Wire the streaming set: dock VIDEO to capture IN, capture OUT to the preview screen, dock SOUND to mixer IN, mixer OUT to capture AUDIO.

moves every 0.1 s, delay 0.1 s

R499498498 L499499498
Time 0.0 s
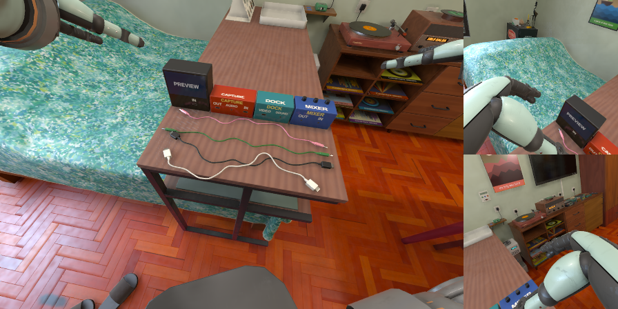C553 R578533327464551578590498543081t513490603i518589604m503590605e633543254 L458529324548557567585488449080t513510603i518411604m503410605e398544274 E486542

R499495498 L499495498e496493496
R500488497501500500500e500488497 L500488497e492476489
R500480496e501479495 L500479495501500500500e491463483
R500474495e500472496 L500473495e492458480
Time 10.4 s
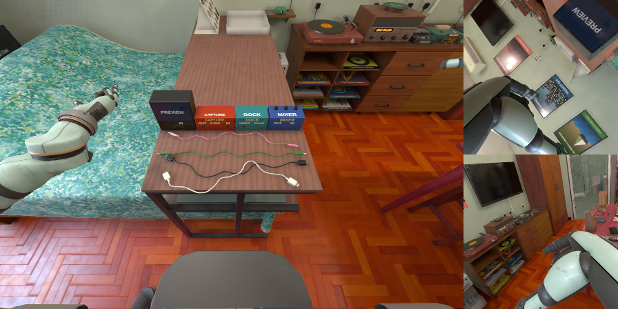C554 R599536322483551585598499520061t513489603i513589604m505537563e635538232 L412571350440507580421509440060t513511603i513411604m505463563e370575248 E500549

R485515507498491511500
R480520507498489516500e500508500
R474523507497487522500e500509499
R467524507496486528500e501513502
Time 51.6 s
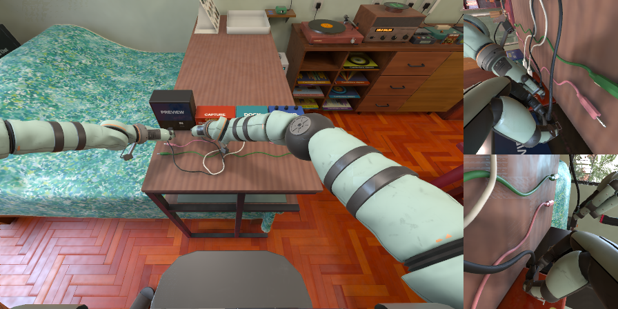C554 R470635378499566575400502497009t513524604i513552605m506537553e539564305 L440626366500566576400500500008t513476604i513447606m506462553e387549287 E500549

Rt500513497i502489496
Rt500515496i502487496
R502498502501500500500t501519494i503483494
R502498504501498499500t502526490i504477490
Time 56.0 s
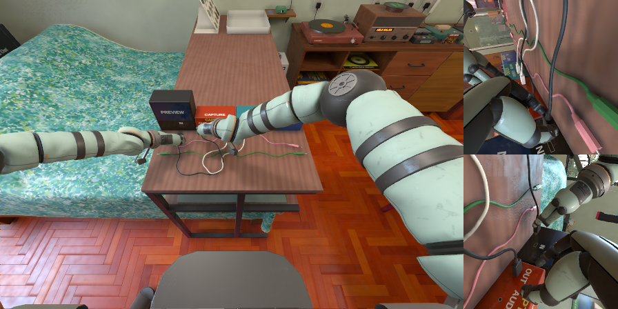C554 R479623369501565576400500501020t513517604i513562606m505536562e551546309 L448634367500566575400500500008t513476604i513447606m506462553e390560288 E500549

hold
L502499503
L502499509
L501499512
L501499512
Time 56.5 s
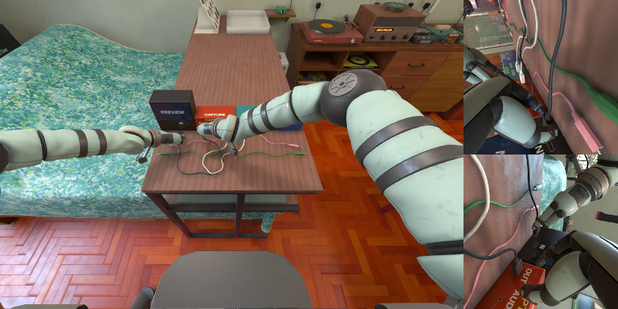C554 R479623369501565576400500501020t513517604i513562606m505536562e551546309 L448634370500566576400500500008t513476604i513447606m506462553e392559290 E500549

L501499511
R501498498 L501499509
L501498505
L501498501
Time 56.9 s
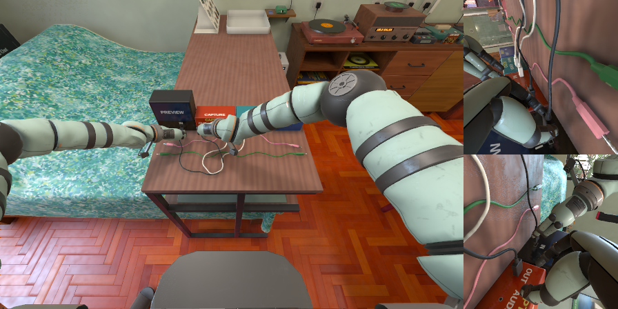C554 R478624369501565576400500501020t513517604i513562606m505536562e550546309 L448635375500566576400500501008t513476604i513447606m506462553e397556295 E500549

hold
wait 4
L501497498
hold
hold
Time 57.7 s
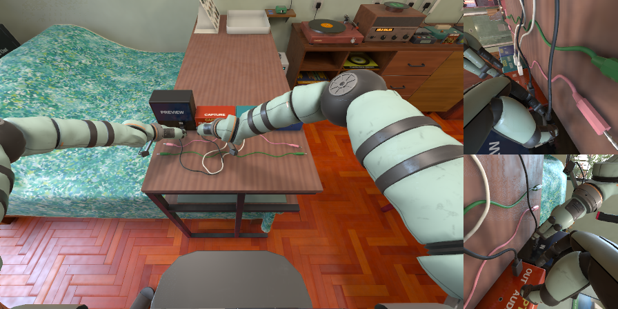C554 R479623369501565576400500501020t513517604i513562606m505536562e550546309 L448635375500566575400500500008t513476604i513447606m506462553e398556295 E500549

hold
L500499498
L499499498
L499499500
L501498501
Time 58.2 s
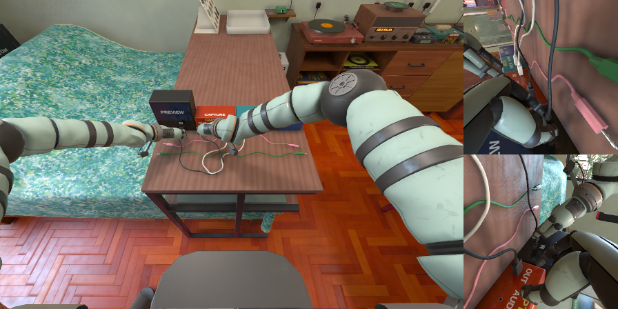C554 R479623369501565576400500501020t513517604i513562606m505536562e550546309 L447635375500566575400500500008t513476604i513447606m506462553e398556295 E500549

L502498501
L502498502
L501498503500502501500t499493499i501509498
L500498504500504502500i501510497
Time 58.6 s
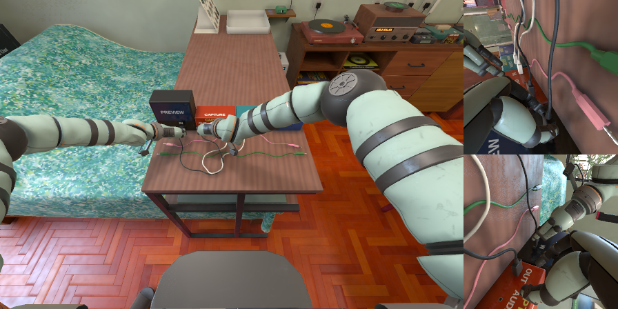C554 R479623369501565576400500501020t513517604i513562606m505536562e550546309 L448635377501566575400500501008t514475604i513446606m506462553e399556296 E500549

L500498503501503502500t498491498i501511497
L500499502t499489497i502513496
Lt499487496i502514495
Lt499486495i503516494
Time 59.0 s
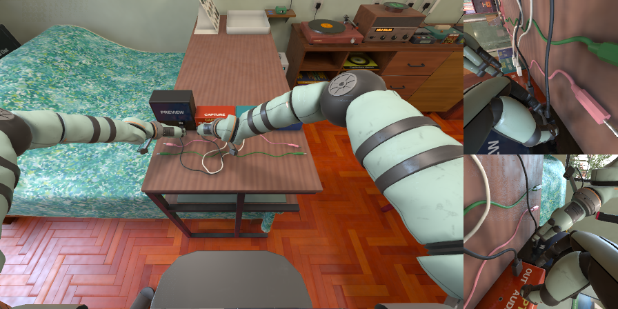C554 R478623369501565576400500501020t513517604i513562606m505536562e550546310 L447635377502565576400498504007t514475604i513447606m506462553e401554298 E500549

Lt499485495i503517494
hold
hold
hold
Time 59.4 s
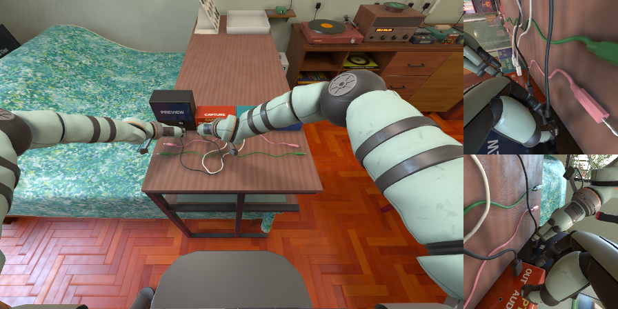C554 R478623369501565576400500501020t513517604i513562606m505536562e550546310 L447635378502565576400498504007t513475604i513447605m506462553e401554298 E500549

hold
hold
hold
hold
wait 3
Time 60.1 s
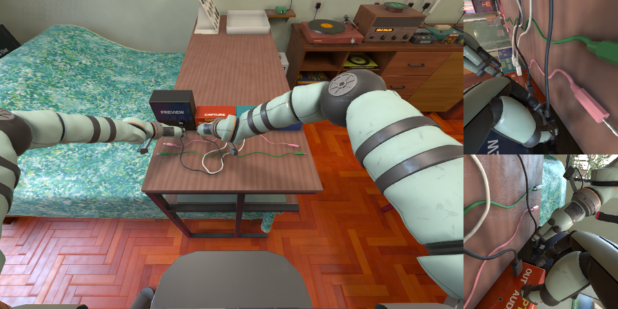C554 R478623369501565576400500501020t513517604i513562606m505536562e550546310 L447635378502565576400498504007t513475604i513447605m506462553e401554298 E500549

hold
hold
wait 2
L500499503500502502500t500482493i503520492
L500499506500504503500t501476490i504526488
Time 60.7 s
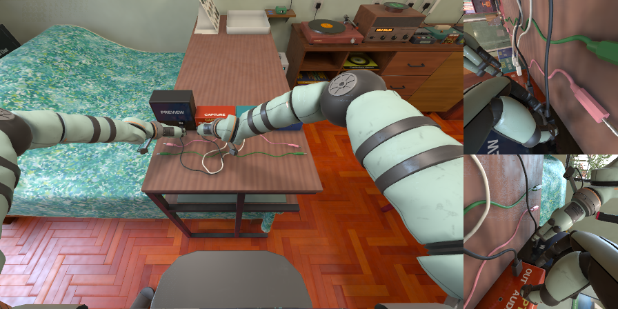C554 R478623369501565576400500501020t513517604i513562606m505536562e550546310 L447635378502565576400498504007t513475604i513447605m506462553e401554298 E500549

L500499507500505504500t501475490
L499498509500505504500
L498499510500505504500t498476490i504527487
L498499510500505503500
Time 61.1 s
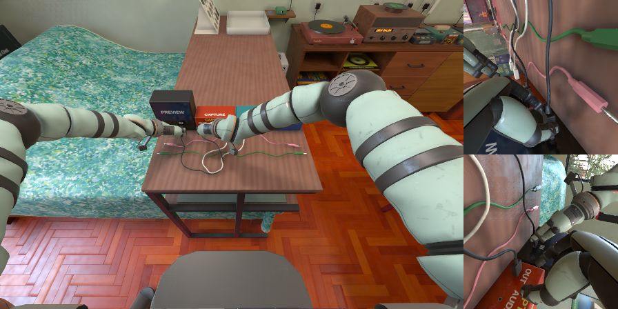C554 R478623370501565576400500501020t513517604i513562606m505536562e550546310 L447635380504566575401493511006t516474604i514447606m506462553e406552302 E500549

L500499506500503502500
hold
hold
hold
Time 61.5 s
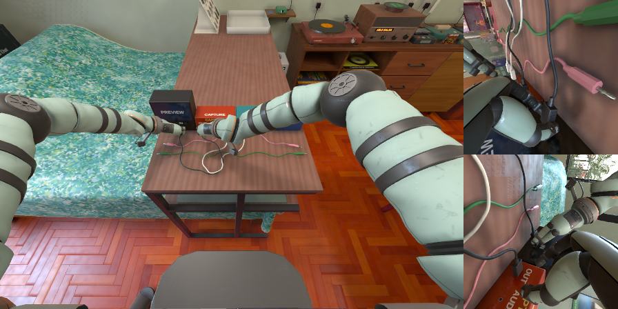C554 R478624369501565576400500501020t513517604i513562606m505536562e550546309 L447635381506566575402490516006t516474604i513447605m506462553e409551303 E500549

hold
L500498502
Lt497476490i505527487
hold
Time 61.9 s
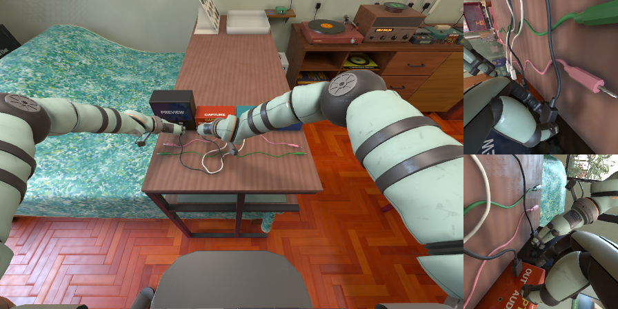C554 R478623369501565576400500501020t513517604i513562606m505536562e550546310 L447635381505566575402490516006t514474604i513447605m506462553e410551303 E500549

hold
hold
hold
hold
